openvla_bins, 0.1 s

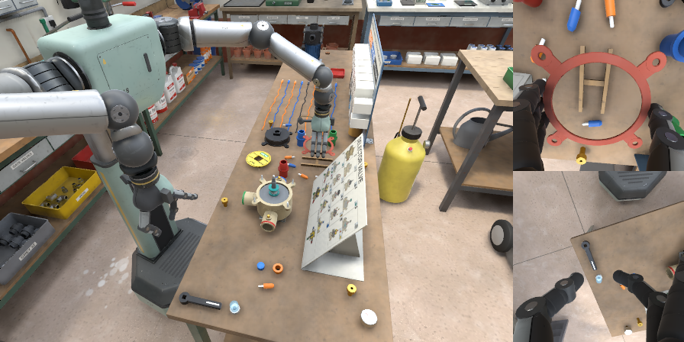R -233 130 732, 6 75 65, 46 -60 65, 36, tips 0 -28 145, 23 99 133, 0 26 147, -23 101 131. L 272 -119 1271, 5 75 65, 19 -65 74, 126, tips 0 72 146, 23 -71 147, 0 -74 146, -23 -70 148. Base. Camera 857, -5 -76 -65

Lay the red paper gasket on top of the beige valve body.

128 128 128 128 128 128 73 128 128 128 128 128 128 128 128 128 128 128 128 128 125 126 128 128 128 230 128 128 128 128 128 128 128 128 128 128 128 128 128 128 128
